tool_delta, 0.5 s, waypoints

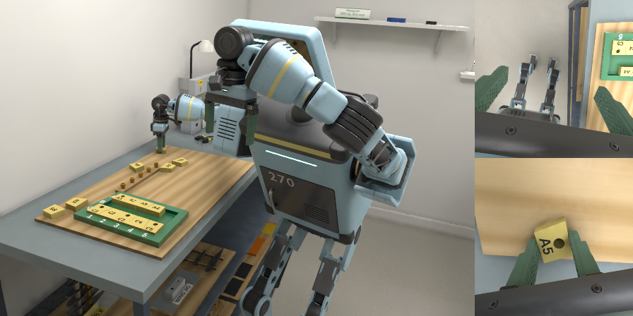R -313 636 1680, 0 100 -1, -7 -1 -100, 38. L -3 288 877, 0 100 -1, -80 0 60, 110. Base. Camera 1513, 2 37 93, 100 -6 0

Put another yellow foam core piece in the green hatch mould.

R500501478500500500496 B500500500
